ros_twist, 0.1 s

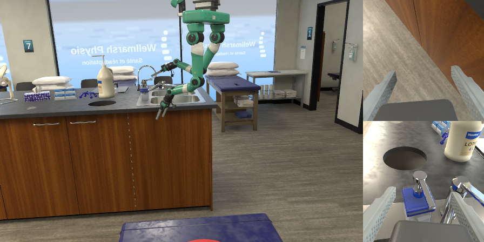R 584 -112 491, 84 34 -42, 38 -93 0, 80. L 330 199 199, 48 0 -88, 0 -100 0, 80. Base. Camera -953 2130 793, 47 -84 -27, -88 -48 -4

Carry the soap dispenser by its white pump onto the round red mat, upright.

right_twist: {linear: {x: 0.000, y: 0.000, z: 0.000}, angular: {x: 0.00, y: 0.00, z: 0.00}}
right_gripper: {position: 0.080}
left_twist: {linear: {x: 0.000, y: 0.000, z: 0.000}, angular: {x: 0.00, y: 0.00, z: 0.00}}
left_gripper: {position: 0.080}
cmd_vel: {linear: {x: 0.040, y: -0.045}, angular: {z: 0.15}}
